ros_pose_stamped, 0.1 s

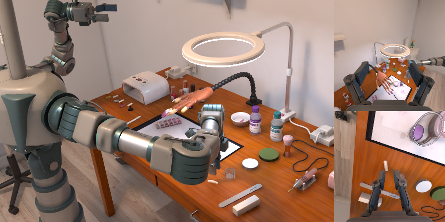R 404 -421 58, 0 1 -100, 98 22 0, 22. L 409 5 553, 54 -84 -7, -84 -54 -4, 96. Base. Camera -427 -1076 915, 60 62 -50, 67 -73 -10
right_pose: {position: {x: 0.4037, y: -0.4206, z: 0.0579}, orientation: {x: -0.625, y: -0.781, z: -0.005, w: 0.005}}
right_gripper: {position: 0.0223}
left_pose: {position: {x: 0.4091, y: 0.0046, z: 0.5533}, orientation: {x: 0.637, y: -0.362, z: 0.604, w: 0.314}}
left_gripper: {position: 0.0960}
base: {forward: 0.0000, left: 0.0000, turn_left: 0.000}

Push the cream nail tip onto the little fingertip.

right_pose: {position: {x: 0.3969, y: -0.4238, z: 0.0522}, orientation: {x: -0.600, y: -0.800, z: 0.000, w: 0.004}}
left_pose: {position: {x: 0.4093, y: 0.0046, z: 0.5532}, orientation: {x: 0.637, y: -0.361, z: 0.604, w: 0.315}}
base: {forward: 0.0001, left: 0.0001, turn_left: 0.000}
